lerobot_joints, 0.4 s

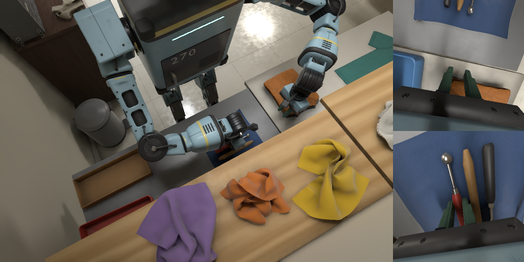R joints 67 10 -93 91 55 -83 -5, 348 14 21, 0 -1 -100, 100 -1 0, 18. L joints 50 61 -60 118 68 -76 -40, 354 262 100, 0 -20 -98, -100 1 0, 25. Torso joints 498. Base. Camera 610 -234 1045, -35 13 -93, 47 88 -6
{"right_j1.pos": 67.1, "right_j2.pos": 10.2, "right_j3.pos": -92.9, "right_j4.pos": 91.0, "right_j5.pos": 54.8, "right_j6.pos": -82.8, "right_j7.pos": -5.1, "right_grip.pos": 16, "left_j1.pos": 49.8, "left_j2.pos": 60.5, "left_j3.pos": -60.2, "left_j4.pos": 118.1, "left_j5.pos": 68.4, "left_j6.pos": -76.5, "left_j7.pos": -39.8, "left_grip.pos": 22, "t1.pos": 498.4, "forward.pos": 0.0, "left.pos": 0.0, "turn_left.pos": 0.0}

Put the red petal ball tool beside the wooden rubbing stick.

{"right_j1.pos": 66.8, "right_j2.pos": 10.1, "right_j3.pos": -93.1, "right_j4.pos": 90.4, "right_j5.pos": 54.6, "right_j6.pos": -82.4, "right_j7.pos": -5.3, "right_grip.pos": 13, "left_j1.pos": 49.7, "left_j2.pos": 60.5, "left_j3.pos": -60.2, "left_j4.pos": 118.1, "left_j5.pos": 68.4, "left_j6.pos": -76.5, "left_j7.pos": -39.8, "left_grip.pos": 22, "t1.pos": 498.4, "forward.pos": -0.2, "left.pos": 0.0, "turn_left.pos": 0.0}
